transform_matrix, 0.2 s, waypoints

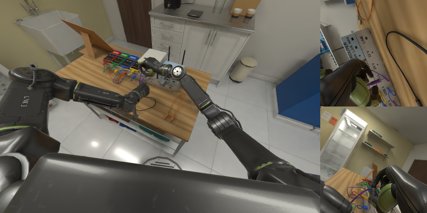R 574 174 201, 19 70 -69, 36 60 71, 0, tips 18 38 107, 20 51 109, 7 45 63, -10 44 55, -22 42 51. L 540 197 94, 73 53 -43, -53 84 13, 12, tips 17 -27 106, 17 -66 108, 7 -43 74, -10 -40 66, -22 -40 59. Base. Head 7 57. Camera 94 10 602, 54 7 -84, 12 -99 0
right matrix: -0.912 0.364 0.188 0.574 0.385 0.604 0.697 0.174 0.140 0.709 -0.692 0.201; gripper: 0.000; thumb: 0.018 0.038 0.107; index: 0.020 0.051 0.109; middle: 0.007 0.045 0.063; ring: -0.010 0.044 0.055; little: -0.022 0.042 0.051
left matrix: -0.430 -0.527 0.733 0.540 -0.134 0.840 0.525 0.197 -0.893 0.128 -0.432 0.094; gripper: 0.012; thumb: 0.017 -0.027 0.106; index: 0.017 -0.066 0.108; middle: 0.007 -0.043 0.074; ring: -0.010 -0.040 0.066; little: -0.022 -0.040 0.059
base: 0.000 0.000 0.000
head: 0.122 0.991

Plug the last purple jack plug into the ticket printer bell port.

right matrix: -0.915 0.359 0.186 0.575 0.380 0.608 0.697 0.175 0.137 0.708 -0.693 0.200; thumb: 0.019 0.050 0.100; index: 0.021 0.040 0.101; ring: -0.011 0.043 0.056; little: -0.021 0.041 0.052
left matrix: -0.405 -0.526 0.748 0.540 -0.117 0.841 0.527 0.195 -0.907 0.126 -0.402 0.095; gripper: 0.013; thumb: 0.017 -0.028 0.106; middle: 0.006 -0.044 0.073; ring: -0.010 -0.040 0.065; little: -0.021 -0.040 0.057
base: 0.000 0.000 -0.001
